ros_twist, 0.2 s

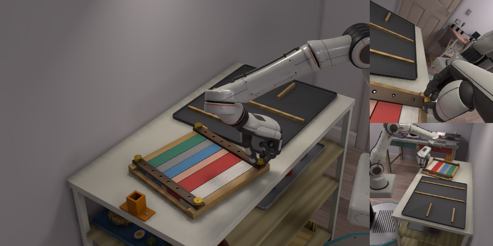R 472 164 69, -3 -3 -100, -73 -69 4, 12, tips 22 49 177, 33 82 178, 9 83 179, -14 57 94, -30 55 84. Base. Camera 140 1529 1132, 33 -77 -55, -93 -36 -4

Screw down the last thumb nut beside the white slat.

twist: {linear: {x: 0.000, y: 0.001, z: 0.020}, angular: {x: 0.00, y: 0.00, z: 0.00}}
gripper: {position: 0.000}
thumb: {thumb_x: -0.005, thumb_y: 0.006, thumb_z: -0.005}
index: {index_x: 0.003, index_y: -0.006, index_z: -0.002}
middle: {middle_x: 0.000, middle_y: 0.000, middle_z: 0.000}
ring: {ring_x: 0.000, ring_y: 0.000, ring_z: 0.000}
little: {little_x: 0.000, little_y: 0.000, little_z: 0.000}
cmd_vel: {linear: {x: 0.000, y: 0.000}, angular: {z: 0.00}}
